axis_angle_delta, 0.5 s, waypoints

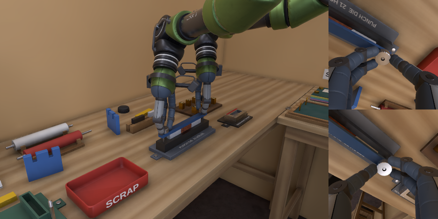R 522 -94 80, 1 0 -100, 69 -73 1, 16, tips 0 -17 145, 12 16 146, -12 17 146. L 522 89 81, 1 0 -100, -43 90 -1, 16, tips 0 18 145, 12 -15 146, -12 -15 147. Base. Camera 121 535 368, 62 -69 -37, -75 -67 0

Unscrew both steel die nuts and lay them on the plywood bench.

right position: 0.0 -0.2 0.0; rotation: -0.01 0.01 1.00 71.3; gripper: 0.1; thumb: 0.0 1.2 -0.4; index: 0.0 -0.6 -0.2; middle: 0.0 -0.8 -0.3
left position: -0.2 -0.2 0.0; rotation: -0.01 0.01 1.00 74.2; gripper: 0.2; thumb: 0.0 -0.9 -0.3; index: 0.0 0.6 -0.2; middle: 0.0 0.6 -0.2
base: 0.0 0.0 0.0
